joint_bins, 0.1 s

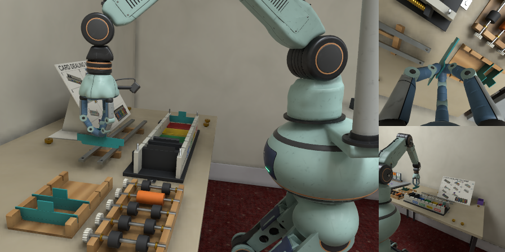R joints -18 38 86 -3 48 -70, 523 173 131, 0 0 -100, 1 100 0, 0, tips 0 -10 145, 5 4 145, -5 4 145. Torso joints 267. Base. Camera 222 853 368, 10 -96 -28, -99 -12 7

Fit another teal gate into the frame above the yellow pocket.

136 124 135 129 125 119 32 128 128 128 128 128 128 128 128 128 128 128 128 128
